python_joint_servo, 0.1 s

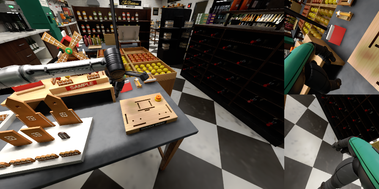R joints 85 135 -44 132 97 -81 43, 280 -484 295, 0 -1 -100, 78 -62 1, 96, tips 15 -12 123, 21 106 124, 4 106 125, -13 107 122, -28 104 102. L joints 107 33 -92 105 56 -88 62, 556 85 150, 3 28 -96, -100 9 -1, 42, tips 15 -18 124, 24 -75 126, 7 -76 125, -10 -40 66, -21 -40 59. Torso joints 209. Base. Head -4 30. Camera 166 -3 447, 77 -7 -63, -8 -100 2
right.servo_j([1.488, 2.354, -0.773, 2.301, 1.690, -1.406, 0.750])
right.gripper.move(0.096)
right.move_thumb(0.015, -0.012, 0.123)
right.move_index(0.021, 0.106, 0.124)
right.move_middle(0.004, 0.106, 0.125)
right.move_ring(-0.013, 0.107, 0.122)
right.move_little(-0.028, 0.104, 0.102)
left.servo_j([1.874, 0.573, -1.610, 1.836, 0.983, -1.542, 1.080])
left.gripper.move(0.042)
left.move_thumb(0.015, -0.018, 0.124)
left.move_index(0.024, -0.075, 0.126)
left.move_middle(0.007, -0.076, 0.125)
left.move_ring(-0.010, -0.040, 0.066)
left.move_little(-0.021, -0.040, 0.059)
torso.move(0.209)
base.move(0.000, 0.000, 0.000)
head.move(-0.078, 0.518)

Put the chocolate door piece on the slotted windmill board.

right.servo_j([1.486, 2.352, -0.774, 2.299, 1.689, -1.404, 0.749])
left.servo_j([1.874, 0.571, -1.611, 1.834, 0.983, -1.541, 1.080])
left.move_ring(-0.010, -0.040, 0.065)
base.move(-0.016, -0.029, 0.053)
